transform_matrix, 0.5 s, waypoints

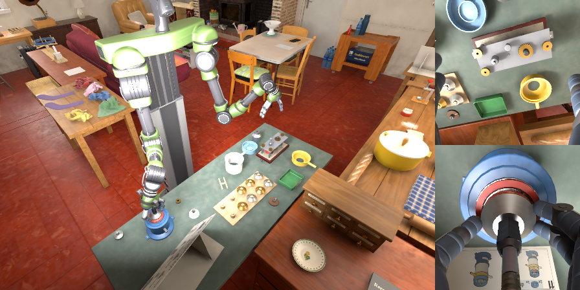R 362 -422 899, -3 0 -100, -25 97 1, 52, tips 0 -35 145, 12 34 147, -12 34 147. L 385 480 1067, 0 0 -100, 34 94 0, 126, tips 0 75 145, 12 -74 147, -12 -74 147. Base. Camera 1036 -610 1875, -55 51 -66, 70 71 -3
right matrix: -0.969 -0.247 -0.028 0.362 -0.247 0.969 0.005 -0.422 0.026 0.011 -1.000 0.899; gripper: 0.052; thumb: 0.000 -0.035 0.145; index: 0.012 0.034 0.147; middle: -0.012 0.034 0.147
left matrix: -0.939 0.343 0.003 0.385 0.343 0.939 0.000 0.480 -0.002 0.001 -1.000 1.067; gripper: 0.126; thumb: 0.000 0.075 0.145; index: 0.012 -0.074 0.147; middle: -0.012 -0.074 0.147
base: 0.000 0.000 0.000

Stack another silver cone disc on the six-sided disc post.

right matrix: -0.969 -0.245 -0.026 0.361 -0.245 0.969 0.004 -0.422 0.024 0.010 -1.000 0.898; gripper: 0.059; thumb: 0.000 -0.039 0.145; index: 0.012 0.038 0.147; middle: -0.012 0.038 0.147
left matrix: -0.939 0.343 0.003 0.385 0.343 0.939 0.001 0.481 -0.002 0.002 -1.000 1.067
